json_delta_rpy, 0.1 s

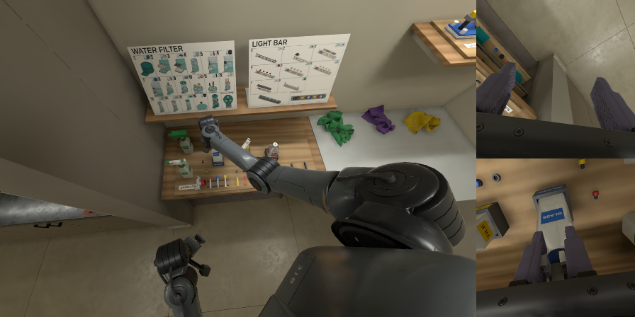R 598 -316 1055, 0 -1 -100, 74 67 0, 25. L 310 92 1148, 0 0 -100, 0 100 0, 94. Base. Head -50 65. Camera 199 -46 1885, 28 -33 -90, -77 -64 0

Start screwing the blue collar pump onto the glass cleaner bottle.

{"right": {"position": {"x": -0.2, "y": 0.5, "z": 0.1}, "rotation": {"roll": 0.1, "pitch": -0.2, "yaw": -8.9}, "grip": 0.38}}
